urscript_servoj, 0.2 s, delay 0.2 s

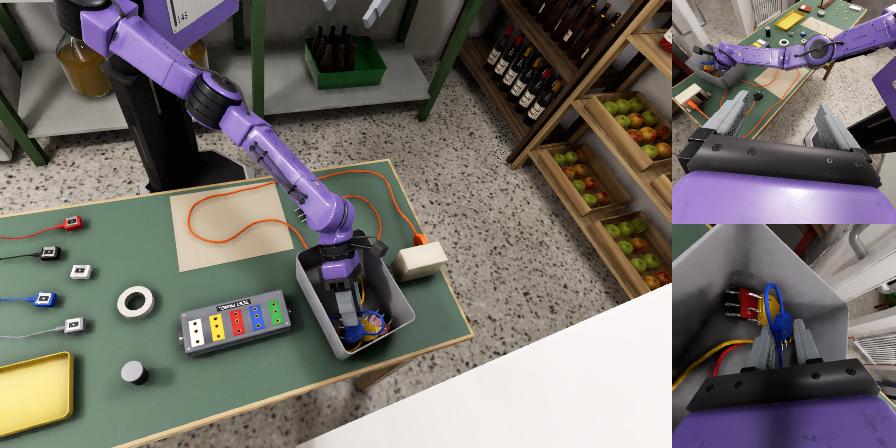R joints 69 -7 -123 31 -94 43 -25, 797 -430 56, 62 -52 -59, -6 -78 62, 30. L joints 142 33 44 91 29 -72 109, 499 30 358, -12 -84 -54, -97 22 -14, 94. Torso joints 746. Camera 773 -722 792, -12 53 -84, 88 45 16
servoj([1.1971, -0.1192, -2.1454, 0.5344, -1.6411, 0.7584, -0.4383]) # right
rq_move(174) # right
servoj([2.4841, 0.5733, 0.7722, 1.5845, 0.5142, -1.2552, 1.9073]) # left
rq_move(0) # left
set_torso([0.746])

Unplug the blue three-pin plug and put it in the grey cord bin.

servoj([1.2045, -0.1692, -2.1335, 0.6098, -1.6301, 0.7894, -0.5013]) # right
servoj([2.4847, 0.5748, 0.7718, 1.5855, 0.5140, -1.2554, 1.9070]) # left
